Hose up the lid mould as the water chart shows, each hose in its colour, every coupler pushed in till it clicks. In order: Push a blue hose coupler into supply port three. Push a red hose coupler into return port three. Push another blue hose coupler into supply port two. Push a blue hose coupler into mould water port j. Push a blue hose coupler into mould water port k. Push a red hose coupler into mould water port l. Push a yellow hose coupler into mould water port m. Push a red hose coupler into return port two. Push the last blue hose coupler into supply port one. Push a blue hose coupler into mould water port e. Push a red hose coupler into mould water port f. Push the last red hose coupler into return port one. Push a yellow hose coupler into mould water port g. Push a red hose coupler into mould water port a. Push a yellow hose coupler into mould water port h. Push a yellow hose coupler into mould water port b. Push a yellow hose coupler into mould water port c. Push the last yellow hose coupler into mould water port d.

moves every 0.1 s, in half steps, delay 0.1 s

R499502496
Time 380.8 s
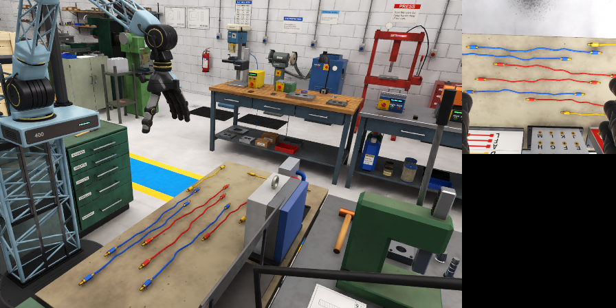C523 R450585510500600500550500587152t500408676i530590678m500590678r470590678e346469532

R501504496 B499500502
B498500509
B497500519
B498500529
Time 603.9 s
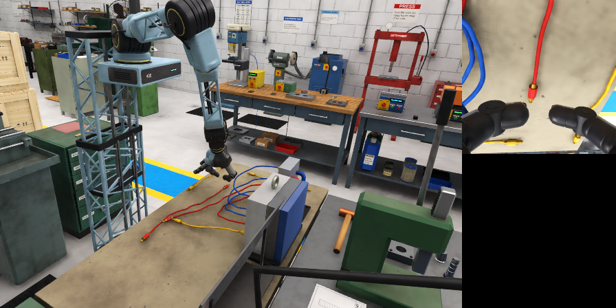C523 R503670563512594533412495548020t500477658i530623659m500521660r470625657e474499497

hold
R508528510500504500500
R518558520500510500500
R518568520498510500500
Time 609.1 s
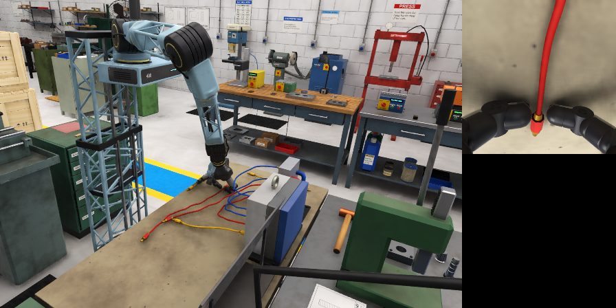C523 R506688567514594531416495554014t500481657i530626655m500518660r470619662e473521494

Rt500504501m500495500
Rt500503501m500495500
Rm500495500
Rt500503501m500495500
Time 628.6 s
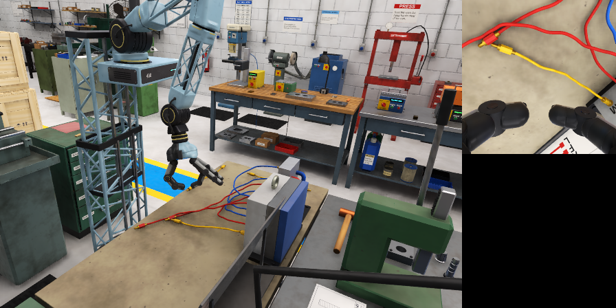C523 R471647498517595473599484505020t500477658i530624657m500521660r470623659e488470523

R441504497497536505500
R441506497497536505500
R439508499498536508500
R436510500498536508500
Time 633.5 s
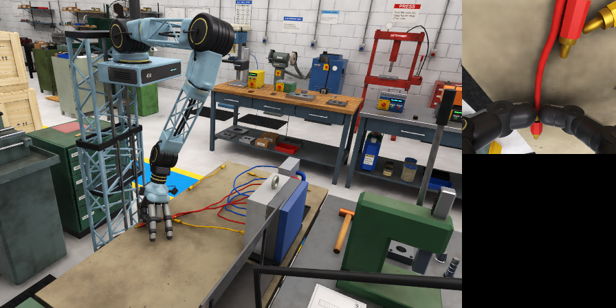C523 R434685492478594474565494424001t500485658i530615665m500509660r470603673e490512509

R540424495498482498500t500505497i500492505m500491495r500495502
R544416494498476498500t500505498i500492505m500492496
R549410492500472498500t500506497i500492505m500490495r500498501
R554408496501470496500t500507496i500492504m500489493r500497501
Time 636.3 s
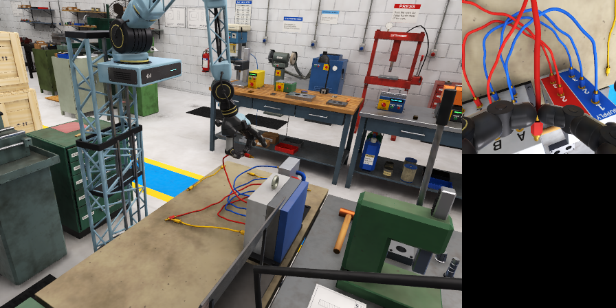C523 R526625532535594505563473573000t500485658i530595676m500509661r470595676e479448532

R560566544505474497500
R559560521504478499500
R556550498502484498500
R547536484
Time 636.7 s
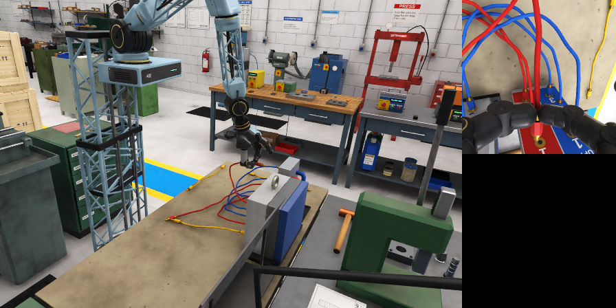C523 R539640541533593515547470583000t500485658i530595676m500509661r470595676e486464525

R535526483
R519514490
Rt500508496i500499500m500486492r500499500
Rt500507496m500488493
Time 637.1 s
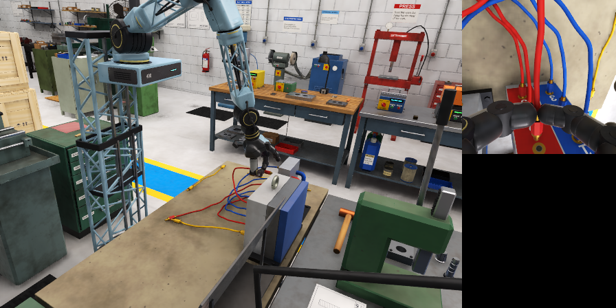C523 R547646538533593516545470584000t500485658i530595676m500509661r470595676e485473517

Rt500505497i500499500m500492495
R502498500
R509496498
R515494495502502500500i500501500
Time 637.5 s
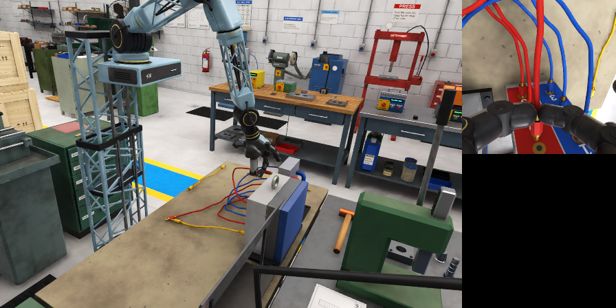C523 R547646538533593516545470584000t500485658i530594677m500509661r470594676e485473517

R517492496
R517492496
R515498497
R511502496
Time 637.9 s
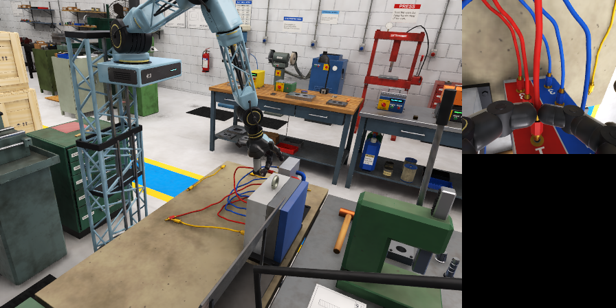C523 R551645537533593516545469584000t500485658i530595677m500509661r470594676e483474514

R509504498
R506504499
R506504499
R509504498
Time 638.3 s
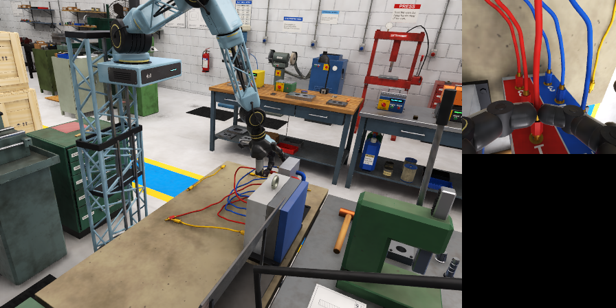C523 R553645537533593517545469584000t500485658i530595677m500509661r470594676e482476513

R510502494t500506497m500490494r500501500
R512498494m500489494
R510496494t500508496m500487493
Rm500486491
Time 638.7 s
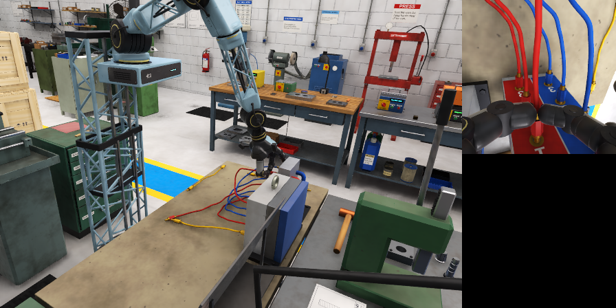C523 R553646537533593517546469583001t500485658i530595677m500509661r470595676e482478512

Rt500509494m500485490
Rt500510494m500484490
hold
hold
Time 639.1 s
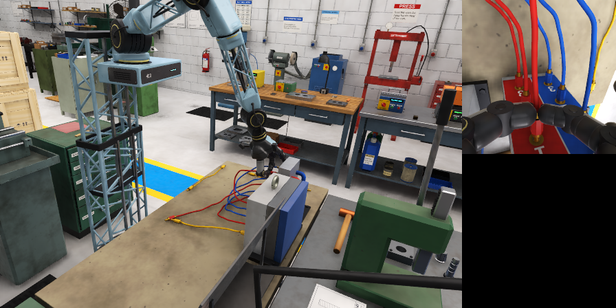C523 R553646537533593517546469583000t500485658i530595677m500509661r470595676e482478512

R502496498
R495498503
R488498506
R484500509t500508495m500486491r500499500
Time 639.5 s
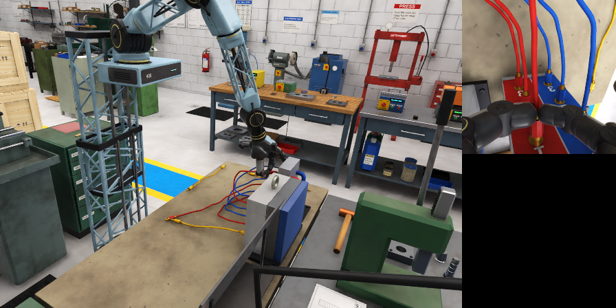C523 R553646537533593517545469583000t500485658i530595677m500509661r470595676e483477513

R484500509t500506497i500499500m500490494
R484502507t500505497m500492495
R485502505
R485502503
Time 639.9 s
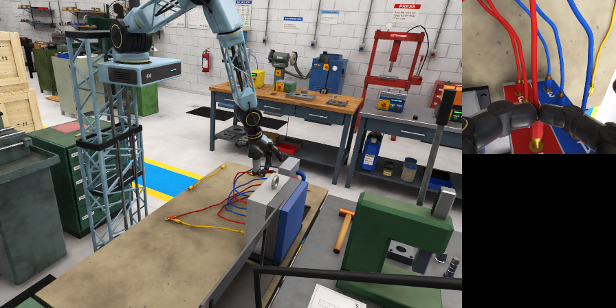C523 R549646539533593517545469583000t500485658i530594677m500509661r470594676e485475516

R485500501i500501500
R487500501
R494500499
R503500497
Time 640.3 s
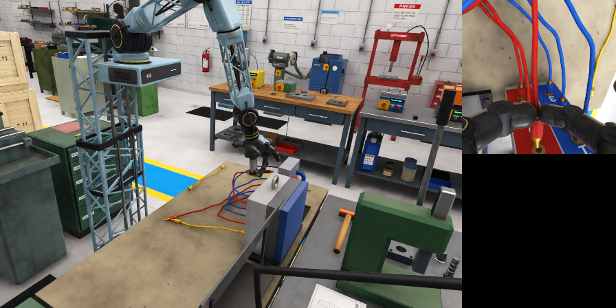C523 R547646539533593516545469584000t500485658i530595677m500509661r470594676e485473517

hold
hold
hold
R509502498500496502500
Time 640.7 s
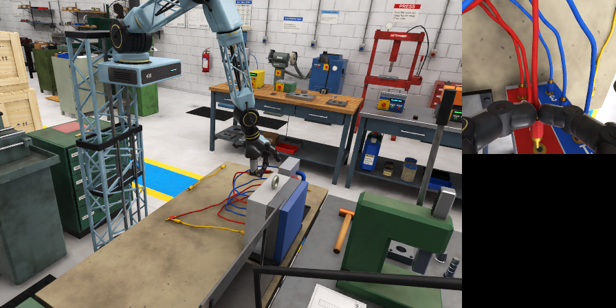C523 R547646539533593516545469584000t500485658i530595677m500509661r470594676e485474517

R518502494502492502500
R521502490502490502500
R519502490502492500500t500506497m500490494r500501500
R517502496502494500500t500507496m500489493
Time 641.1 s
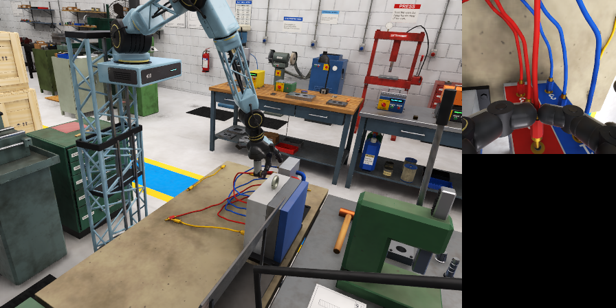C523 R550647537530593519541470586000t500485658i530595677m500509661r470594676e480479509

R513504499t500506497m500490494
R509504498t500505497m500492495r500499500
R506504499
R507502497
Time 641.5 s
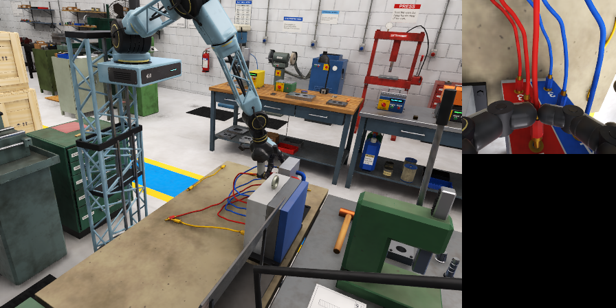C523 R553648537529593520540469586000t500485658i530595677m500509661r470594676e476484503

R507502497
R507500497
R505494497t500506497m500490494r500501500
R505492497t500507496m500489493
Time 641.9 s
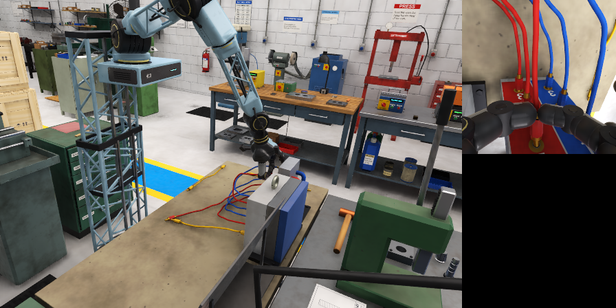C523 R554648536530593520540469586000t500485658i530595677m500509661r470594676e476485503

R505492497t500508495m500487492
R507492497t500509495m500486491
R507492497t500510494m500484490
hold
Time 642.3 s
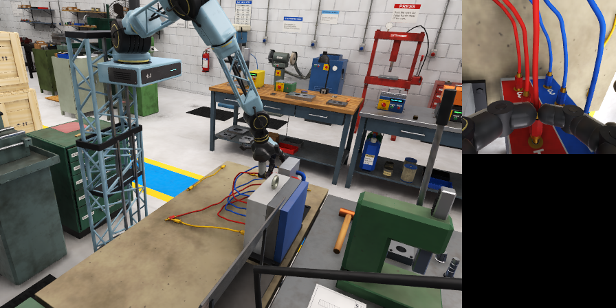C523 R554647536529593520540469586000t500485659i530595677m500509661r470595676e475485502

hold
hold
R507494497
R509492496
R510490494
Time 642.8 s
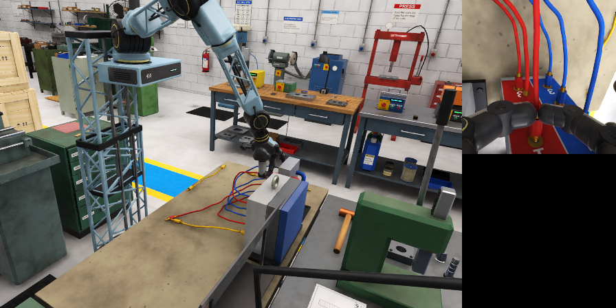C523 R554647536529593520540469586000t500485659i530595677m500509661r470595676e475485502

R509492496
R509492496498500498500
hold
hold
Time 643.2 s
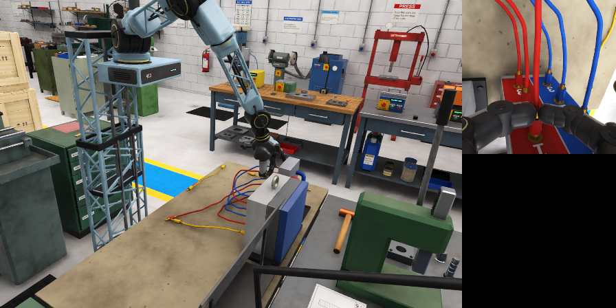C523 R554646536529593520540469586001t500485659i530595677m500509661r470595676e474484502

hold
R511496496
R513496495
R516494493
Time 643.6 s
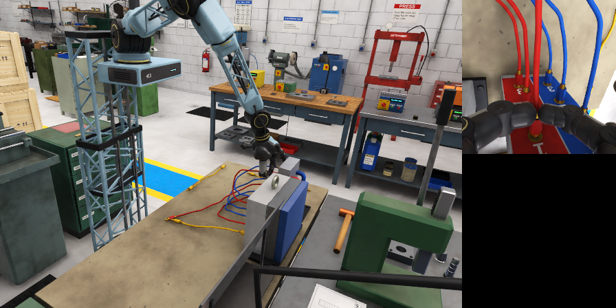C523 R555646536529594520540469586001t500485659i530595677m500509661r470595676e474484502

R518494494
R518494494
hold
hold
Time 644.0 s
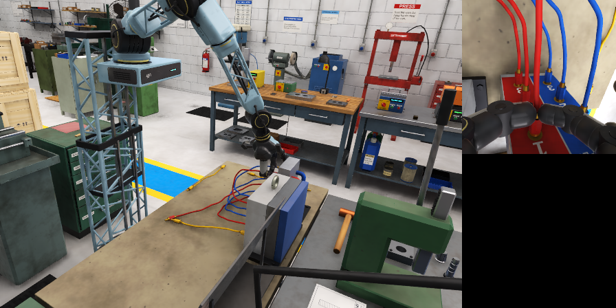C523 R556646535529593520540469586001t500485659i530595677m500509661r470595676e474485501

R509496496
hold
hold
R504498499
R500498502i500500499
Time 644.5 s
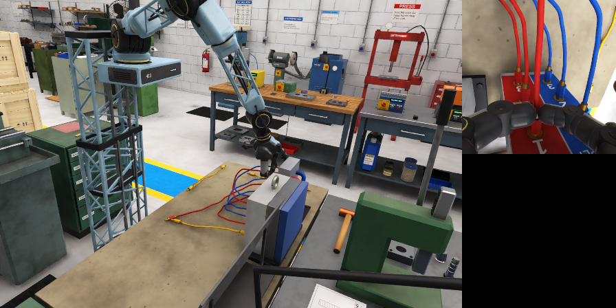C523 R556646535530593520540469586001t500485659i530595677m500509661r470595676e474485501

R498498502t500506495i500508496m500490492r500508496
Rt500499498i500517491m500502497r500520489
Rt500493499i500523487m500511499r500520488
Rt500492499i500519487m500512499r500516490
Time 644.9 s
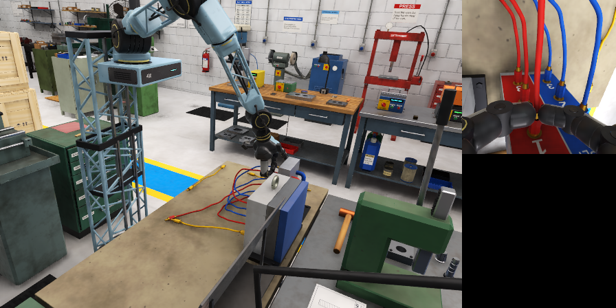C523 R556646535530593520540469586002t500484658i530605671m500510660r470607670e475484502

Ri500513490m500511501r500514489
R500500502t500496500i500505495m500505500
Rt500499500r500507494
R498496502i500505496
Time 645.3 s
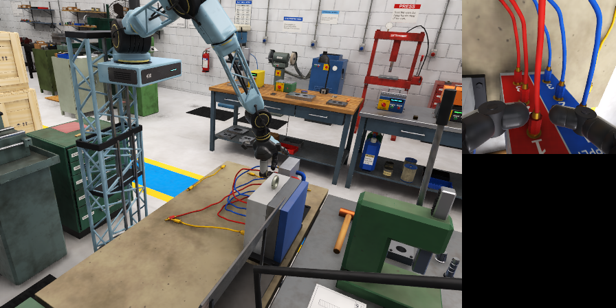C523 R556645536530593520540469586020t500477658i530618663m500521660r470623658e475484502

R488474506
R476454507498498500500
R463454502492486498500i500505496
R456468494488474497500i500503497
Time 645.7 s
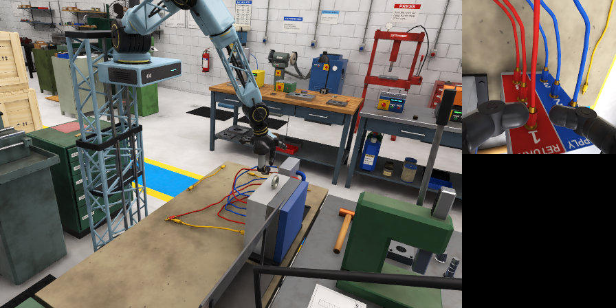C523 R552639536530593519538470588021t500477658i530622660m500521660r470625657e473478504

R454482486484468498500
R455492480484468498500
R458498485484468500500
R459502481484468500500
